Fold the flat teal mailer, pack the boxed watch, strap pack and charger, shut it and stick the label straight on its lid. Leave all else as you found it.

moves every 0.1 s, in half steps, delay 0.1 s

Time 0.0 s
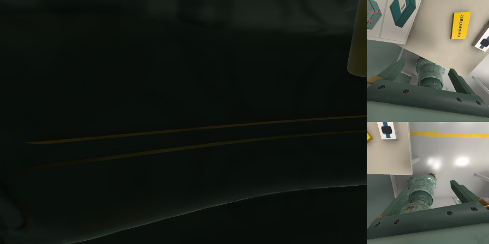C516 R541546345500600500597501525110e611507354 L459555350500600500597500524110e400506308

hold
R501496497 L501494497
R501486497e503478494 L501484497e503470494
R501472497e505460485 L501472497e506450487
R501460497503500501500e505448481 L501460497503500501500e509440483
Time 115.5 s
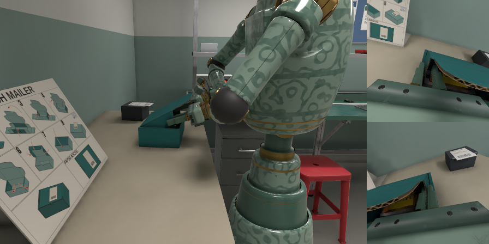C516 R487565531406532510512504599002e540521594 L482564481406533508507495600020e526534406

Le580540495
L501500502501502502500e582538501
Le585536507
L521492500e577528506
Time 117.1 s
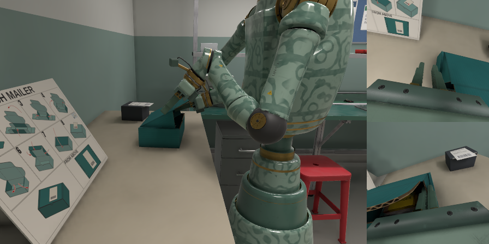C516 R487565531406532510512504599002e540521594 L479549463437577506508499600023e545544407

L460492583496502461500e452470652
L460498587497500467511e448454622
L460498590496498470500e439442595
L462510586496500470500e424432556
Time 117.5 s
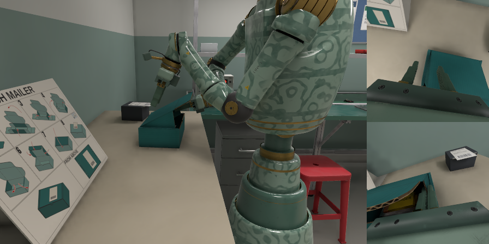C516 R487565531406532510512504599002e540521594 L470547480464593504510500600048e534539440

L465528580497500467500e411422521
L474552563496498465512e416422502
L485576541497498467500e439434503
L492574518499498475500
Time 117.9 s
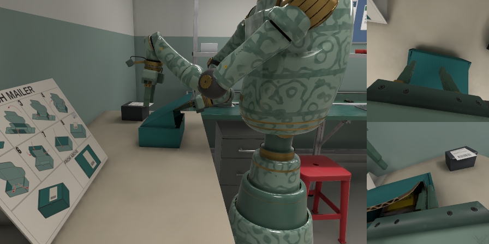C516 R487565531406532510512504599002e540521594 L463553497489599501511501599060e517523448

L496546505
L500526500
L499520498
L500516500500498500500
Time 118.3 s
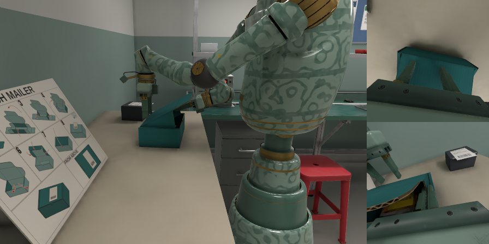C516 R487565531406532510511504599002e540521594 L462564500500600500510500599060e513518449

hold
hold
R500500500500500500518
hold
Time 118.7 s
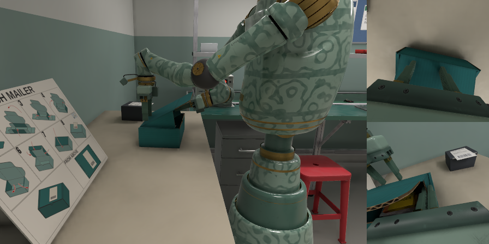C516 R487565531406532510512504599002e540521594 L462566500500600500509500600060e513518449

hold
hold
R506498499
R533488497
R555478503
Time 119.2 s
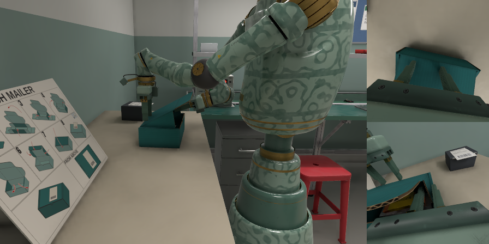C516 R487565531406532510512504599020e540521594 L462566500500600501509499600060e513518449

R537480544e527474540
R503488586501500497500e519434565
R480488594500500484500e514408573
R472484579500498468500e512398565
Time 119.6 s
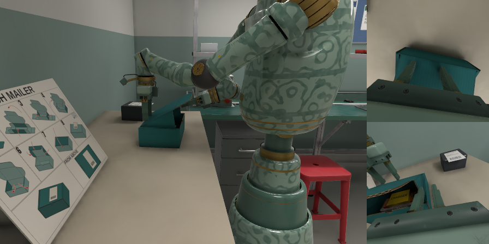C516 R494561540406533509511504599020e545515602 L462566500500600501509499600060e513518449

R467478547499498450500e500402548
R464472518498498437500e483410531
R469466502496496433500e472422512
R477458492497496435493e461430500
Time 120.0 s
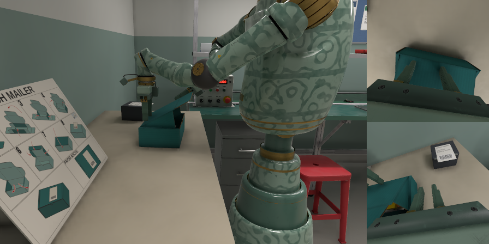C516 R487557552423563508511501599020e545495613 L462566500500600500509500600060e513518449

R503446468496496445500
R529434442497498458494
R548436426500500468500
R552446417501500474500
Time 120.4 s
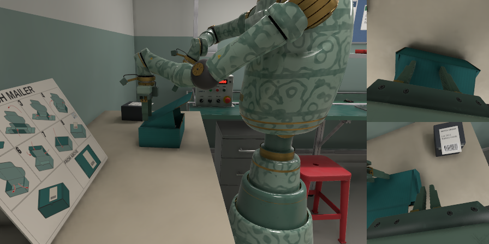C516 R487545545453588503508501600010e536482611 L462566500500600500509500600060e513518449

R549472409500500477500e410470427
R547496401499500478490e408478408
R544514396500500479500
R539524399498500480500 L502502499
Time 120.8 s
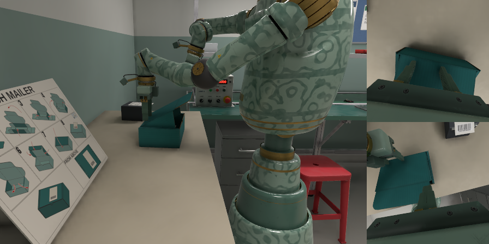C516 R497537528468595503507500600000e517476596 L462566500500600500509500600060e513518449

R529546435497500488500 L509506495
R518566476 L515512494500498500500
R516566495499500498500 L515514494
R516554500499500498500 L510514497
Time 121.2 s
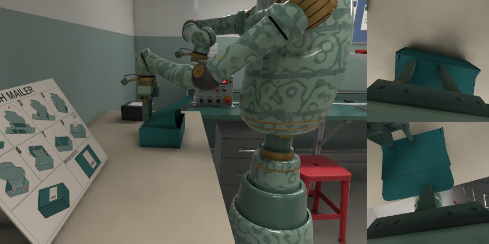C516 R504547511479598502508499600000e507481581 L463566499500600501509499600060e514520448

R516546500499500498500 L505514497
R516546500499500498500 L505512497
R516558500500500496500 L505514497
R518570499 L505516497
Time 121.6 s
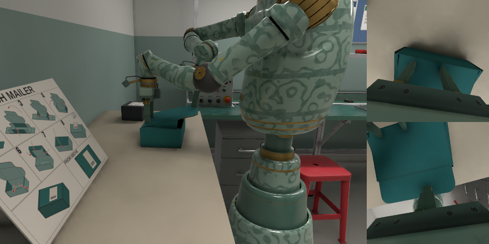C516 R507558511481598502508500600000e508490580 L464568499500600501508499600060e515521448

R517568497 L505514497
R512558497 L505512497
R509550499
R512548500
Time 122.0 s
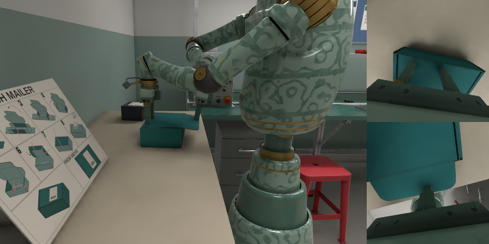C516 R510572511482598502508500600000e511500579 L464569499500600501508499600060e515521448

R510544501
R504538502
R492530502
R483524503
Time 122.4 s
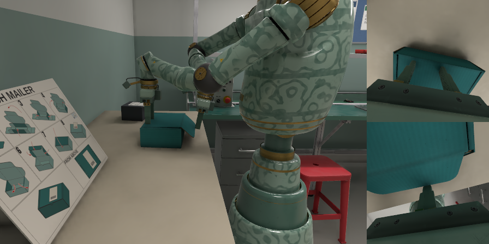C516 R512581511482598502508500600000e514506579 L464569499499600501508499600060e515521448

R474514503499500503500
R471508503501500506500 L503508498
R476502502501500506500
hold
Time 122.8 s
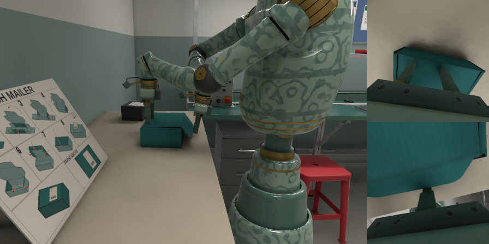C516 R508585511481598502508500600000e514507578 L464569499499600501508499600060e515521448

hold
hold
R491486501501500513500 L503506498
R489478502500498521500 L504504500499498498500
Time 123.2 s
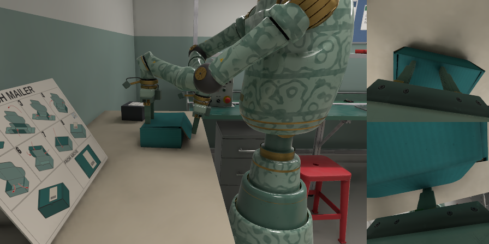C516 R507586511480598502508500600000e514507578 L464569499499600501508499600060e515521448

R488470503502498520500 L503502501
R485464502502500515500 L503502501
R482462501 L502502499
R482462501500500507500 L500500500
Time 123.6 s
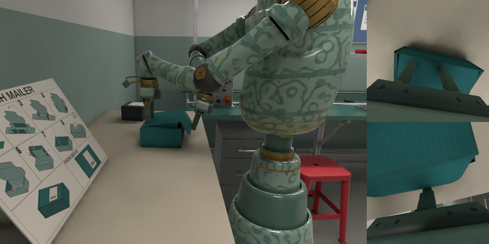C516 R506581511469595503507499600000e514507579 L464568499500600500507500600060e515521448

R479460500 L500500500
R478458501 L500500500
R473458502 L500500500
R469460502 L498500501
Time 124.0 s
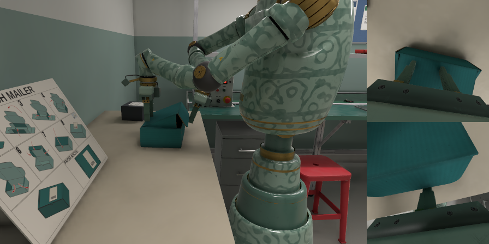C516 R503573512467594502507500600000e513503580 L463566499500600500507500600060e514520449

R462476501 L500502500
R457492502 L500504500
R460502502499500498500
R467504503500500496500
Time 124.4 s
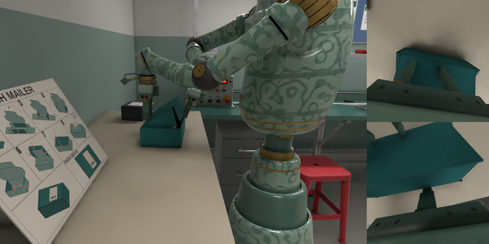C516 R497569512467594502507500600000e512499581 L462565500500600500507500600060e514519449

R478502501
hold
hold
hold
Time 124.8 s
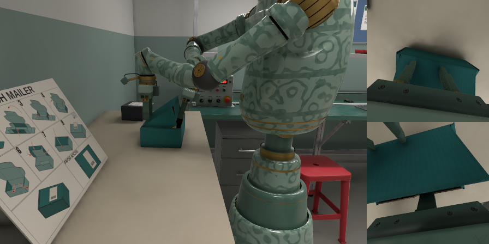C516 R493569512470595502507500600000e512498581 L463565500500600500507500600059e514519449

hold
R503494512500500496500 L504514500
R505492525500500488500 L507520500
R505494532499500487500 L509522499
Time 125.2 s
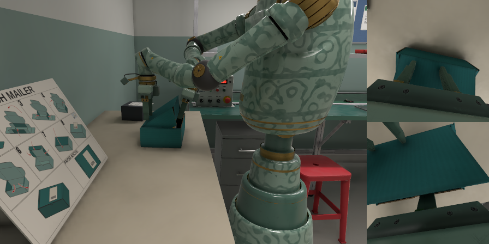C516 R493569513471596502507500600000e512498582 L462565500500600501508499600060e514519449

R503494533499500487500 L509524499
R506494531500500488500 L507522500
R506494531499500491500 L506520499
R501496522
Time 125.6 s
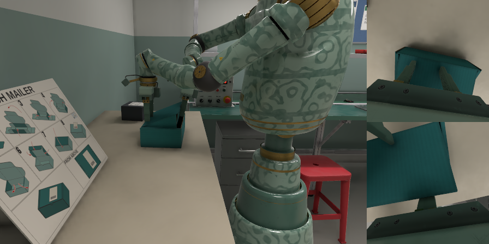C516 R495569519480598501506500600000e515495588 L463567500500600501508499600060e514520449

hold
L504518500
hold
R499496505
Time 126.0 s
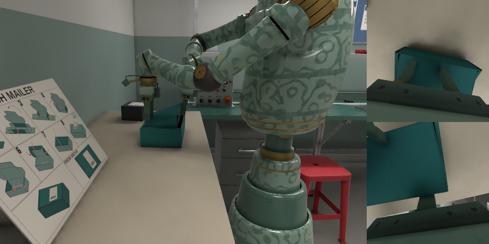C516 R496569521483599501506500600000e516495590 L463567500500600501507499600060e515520449

R517490513502500503500 L505522501
R533482525503498505510 L505524501
R519480542510486510506 L504524500
R495484559520470514509 L503520501
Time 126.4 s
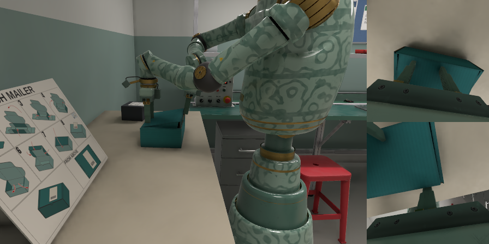C516 R500567524481598502506499600000e518494593 L464569500500600500508500600060e515520449

R470488568529458514500 L503518501
R454490573534454515511 L503520501500498500500
R448490574534452515500
R447490572534452515515e523478528 L503514498499498498500
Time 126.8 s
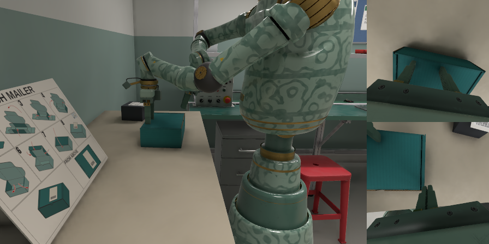C516 R495564538468594513478479595003e523490599 L464569500499600501508500600059e515521448

R447490572535452517500e526478529 L504484491
R448488569535450517506 L502452476499498498473
R449486568535450517500 L497444446
R451486567534452515505 L497460419500500500475e499520445
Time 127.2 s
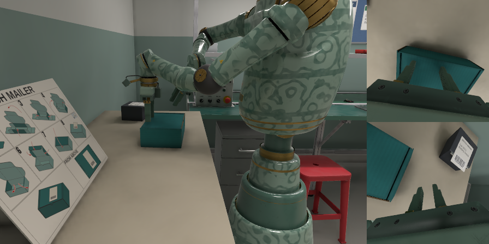C516 R483562554451584521451453573024e529486606 L464565497500600500507500600053e515522447

R449486564534452515500 L502474407e491516415
R449488564535450517506 L509476407e482502393
R450488566533450518500 L533480417e482492377
R456488560531454514500e549496525 L558486428499500498472e484480368
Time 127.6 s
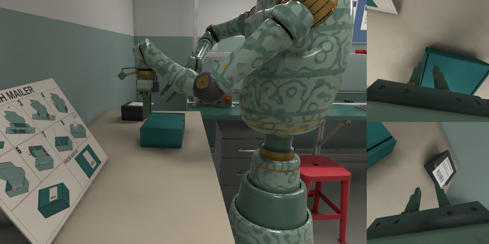C516 R471559568434572520437432537035e538482612 L465558479499600501507499600028e514525430

R474492536519472510500 L574492436e492470373
R491498512506490503500 L576494444e495464392
R500500500 L552498466e498474437
hold
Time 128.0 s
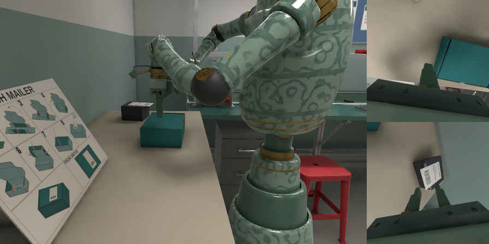C516 R465558577425564514437423511035e544481615 L479556466498600500507500600000e512520404

hold
L500498500
hold
hold
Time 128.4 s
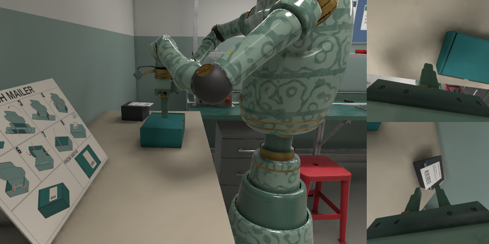C516 R465558577425565514437424512035e545481615 L481556464500600500507500600000e512519401

R502498499 L501498497
R502498499
hold
R499498498
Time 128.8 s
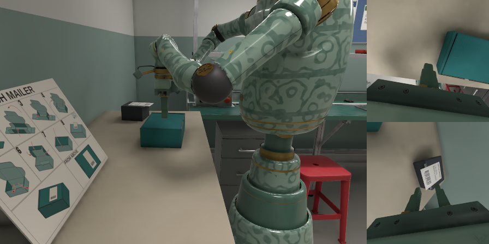C516 R465557576425565514437424512035e545481615 L481556464500600500507500600000e512519401

hold
hold
R497514502503500517500
R494528501506500531500
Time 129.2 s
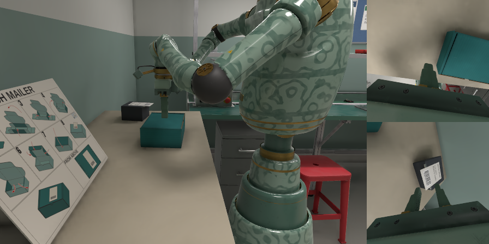C516 R465557576424563515438422512035e544481615 L481555464500600500507500600000e512519401

R493534500508500537500
R493534500508500537500
R490532499506498538500
R487528501507498535497
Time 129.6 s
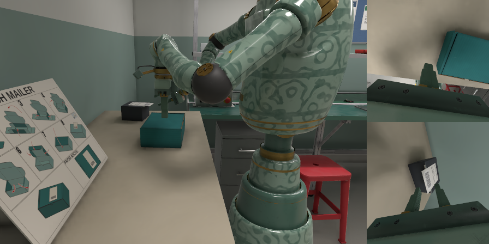C516 R463565577410540518461408507035e542492612 L481556464500600500507500600000e512519401

R480520502504500523500
R472510504
R466504506501500502500e479500487
R468502505e480496489
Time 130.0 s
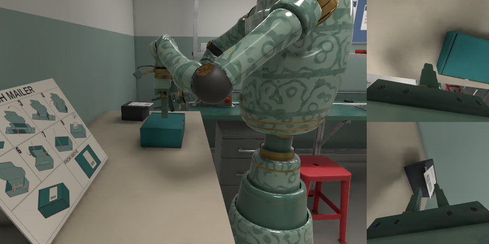C516 R458569577405526518475403505032e539501607 L481555464500600500507500600000e512519401

R481500504
R495498503500500500497
hold
R502500499500500500471
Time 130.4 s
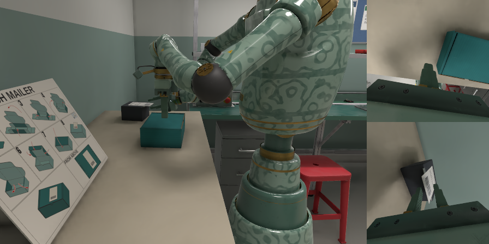C516 R454569578405526518475403504029e536500606 L481556464500600500507500600000e512519401

R502500499
hold
hold
R502504499
R500494500
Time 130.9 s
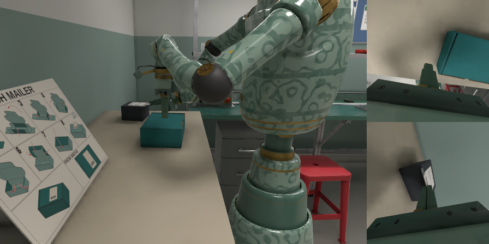C516 R454568578405524518476403504000e536500606 L481556464500600500507500600000e512519401

R500480500
R496468500
R496464500
R496458500
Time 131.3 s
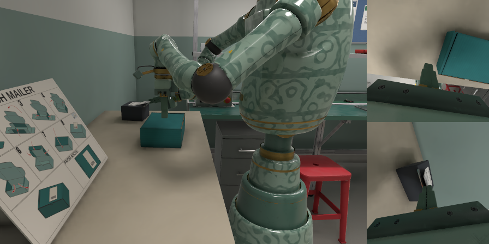C516 R453564578405526518475403505000e537498607 L481556464500600500507500600000e512519401

R496450500
R496446500e509468516
R499446494e508470514
R513454458500496500500e501484506
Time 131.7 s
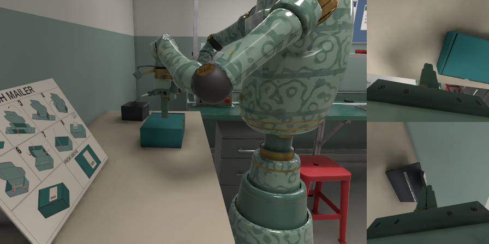C516 R452554578405526518474403504000e539492611 L481556464500600500507500600000e512519401

R528460421500490500500e494498497
R534464402500484500500e489502493
R536466398501480502500e485504490
R539472399499482503500e479512484
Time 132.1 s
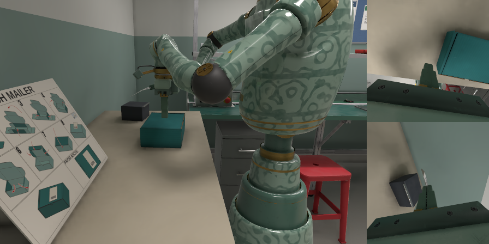C516 R457545564404527511474404503000e539490611 L481555464500600500507500600000e512519401

R540478401498490501500e469526474
R541486403e461542460
R544496403e458558448
R545504402e462568439
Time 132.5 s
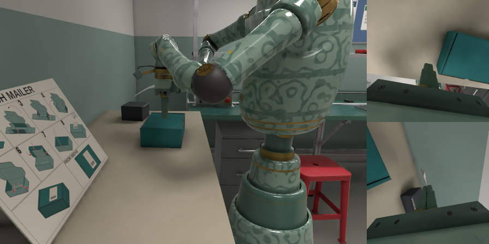C516 R466541542404526503474404501000e532495605 L481556464500600500507500600000e512519401

R546514404e472576431
R546522407e484582424
R547528409e494586418
R548532410501504502500e506588411
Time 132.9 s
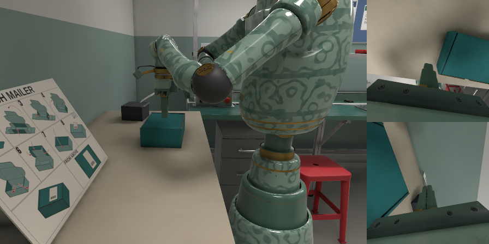C516 R476544521404526503474404501000e526512590 L481556464500600500507500600000e512519401

R543534418500506500500e515582410
R528520449e514548444
hold
R500500500
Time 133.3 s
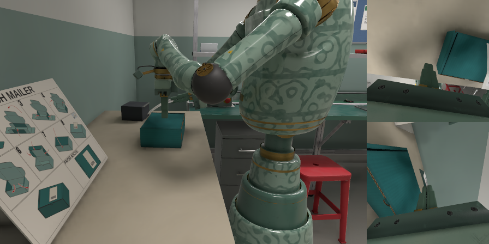C516 R485550505404526506474404501000e528528573 L481556464500600500507500600000e512519401

R499500503500500500500
R502502499
R507510496
R510518494500502500500
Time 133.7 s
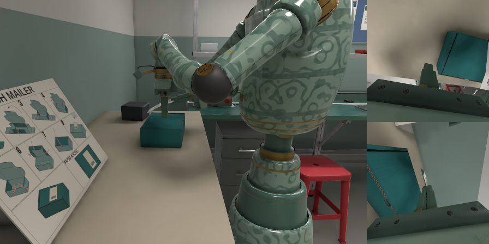C516 R485550505404526506474404501000e528528573 L481556464500600500507500600000e512519401

R512520493
R512520493 L499500505500500500510
R511522496 L490502538500498500500
R509524499 L478502575500498500510
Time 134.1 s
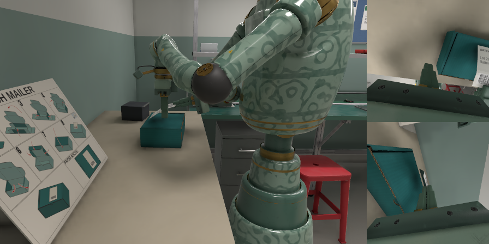C516 R487554504404526507474403501000e531531571 L481556464500600500507500600008e512519401

R508526502 L475504593e479500593
R508526502 L473504594500500500509e488500599
R508524498 L475504593e492496599
R508524498 L475504593501500502508e495488600
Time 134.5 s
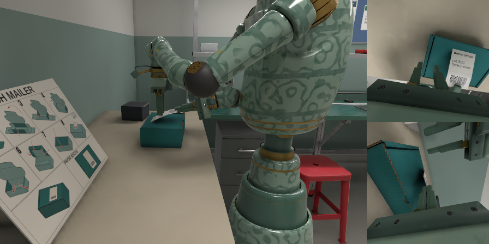C516 R489560504404526507474403501000e532532570 L475557482501600500506500600027e508518419

R506526499 L473504594e500482599
R504524500 L474510591501498502500
R504514500 L481536567
L488560539502500503500
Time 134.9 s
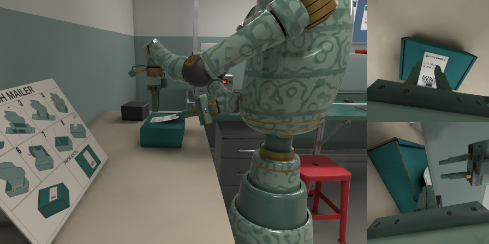C516 R490566503404526507474403502000e533534569 L470558502501600499505501600035e507514441

L496552516
L499528505
L500514500
R500500500500500500514 L500512500
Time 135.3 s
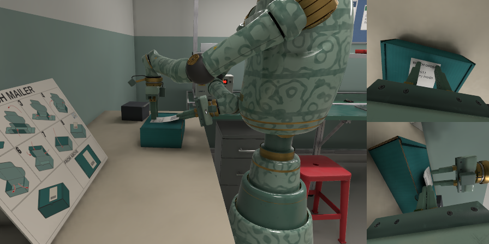C516 R490566503404526507474403502000e534534569 L468568507500600500505500600035e510514448

L500508500
hold
hold
R504498500
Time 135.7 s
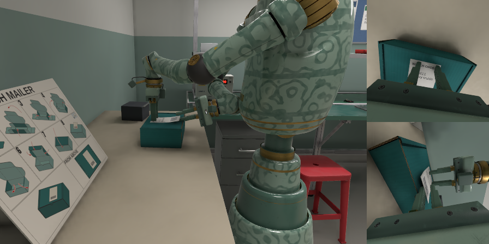C516 R490566503404526507474403502014e533534569 L468569507500600500506500600035e510515448

R524496502e510506501
R539492512e519508512 L502502499
R526486550498500489500e513484550 L509488499
R504484588499502478500e501452590 L518476499
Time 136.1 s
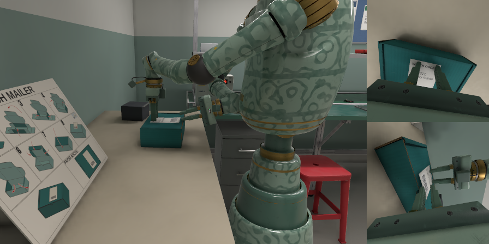C516 R495565504404526507474404502014e536535570 L468569507500600500505500600035e510515448

R493482608498502473500e497426608 L541484499
R490484612498500473500e501410610 L560500496
R491484609498500473500e508398606 L545510497
R493482608497500471500e522390598 L516514500
